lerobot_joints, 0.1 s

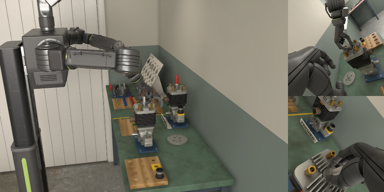R joints 90 23 -111 109 49 -63 84, 482 4 238, -9 -2 -100, 95 29 -9, 14, tips 14 26 105, 21 51 105, 5 53 105, -9 35 48, -18 35 43. L joints 77 80 -91 114 129 -38 -60, 446 228 313, 12 -29 -95, -35 88 -31, 18, tips 14 -18 90, 14 -60 91, 5 -36 62, -8 -34 55, -18 -32 50. Torso joints 855. Base. Camera 230 -1392 776, 17 93 -34, 98 -18 -2
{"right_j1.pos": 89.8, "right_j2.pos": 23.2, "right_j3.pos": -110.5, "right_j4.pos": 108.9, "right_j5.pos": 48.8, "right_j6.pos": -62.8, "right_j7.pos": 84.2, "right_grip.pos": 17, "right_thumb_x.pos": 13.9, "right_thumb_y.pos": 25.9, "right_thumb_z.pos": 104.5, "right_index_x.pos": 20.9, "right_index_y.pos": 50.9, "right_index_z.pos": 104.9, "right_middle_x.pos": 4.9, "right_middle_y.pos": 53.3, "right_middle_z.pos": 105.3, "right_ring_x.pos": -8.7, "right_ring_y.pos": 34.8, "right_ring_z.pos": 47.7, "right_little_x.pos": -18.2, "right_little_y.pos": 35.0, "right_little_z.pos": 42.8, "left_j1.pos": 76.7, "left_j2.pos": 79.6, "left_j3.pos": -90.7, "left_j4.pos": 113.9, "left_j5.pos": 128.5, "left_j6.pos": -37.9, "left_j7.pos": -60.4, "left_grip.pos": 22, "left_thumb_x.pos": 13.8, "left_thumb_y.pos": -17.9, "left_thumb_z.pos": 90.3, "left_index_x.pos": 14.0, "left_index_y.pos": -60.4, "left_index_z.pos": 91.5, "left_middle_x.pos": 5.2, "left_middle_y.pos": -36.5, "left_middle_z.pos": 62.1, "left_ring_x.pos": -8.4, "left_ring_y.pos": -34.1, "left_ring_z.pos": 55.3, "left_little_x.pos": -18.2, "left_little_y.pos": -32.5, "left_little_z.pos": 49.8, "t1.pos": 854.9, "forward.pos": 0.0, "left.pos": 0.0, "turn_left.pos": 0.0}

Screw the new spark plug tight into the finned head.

{"right_j1.pos": 93.2, "right_j2.pos": 12.2, "right_j3.pos": -114.6, "right_j4.pos": 104.1, "right_j5.pos": 56.5, "right_j6.pos": -80.6, "right_j7.pos": 120.7, "right_grip.pos": 0, "right_thumb_x.pos": 14.2, "right_thumb_y.pos": 43.4, "right_thumb_z.pos": 98.5, "right_index_x.pos": 19.0, "right_index_y.pos": 43.0, "right_index_z.pos": 102.2, "right_middle_x.pos": 5.2, "right_middle_y.pos": 43.1, "right_middle_z.pos": 101.4, "right_ring_x.pos": -8.8, "right_ring_y.pos": 35.3, "right_ring_z.pos": 47.1, "right_little_x.pos": -17.9, "right_little_y.pos": 34.6, "right_little_z.pos": 43.3, "left_j1.pos": 76.0, "left_j2.pos": 79.6, "left_j3.pos": -90.1, "left_j4.pos": 113.8, "left_j5.pos": 128.5, "left_j6.pos": -37.9, "left_j7.pos": -60.5, "left_grip.pos": 23, "left_thumb_x.pos": 13.8, "left_thumb_y.pos": -17.8, "left_thumb_z.pos": 90.3, "left_index_x.pos": 14.1, "left_index_y.pos": -60.1, "left_index_z.pos": 91.4, "left_middle_x.pos": 5.2, "left_middle_y.pos": -36.5, "left_middle_z.pos": 61.7, "left_ring_x.pos": -8.4, "left_ring_y.pos": -34.2, "left_ring_z.pos": 55.3, "left_little_x.pos": -17.4, "left_little_y.pos": -32.7, "left_little_z.pos": 50.1, "t1.pos": 855.7, "forward.pos": 0.0, "left.pos": 0.0, "turn_left.pos": 0.0}
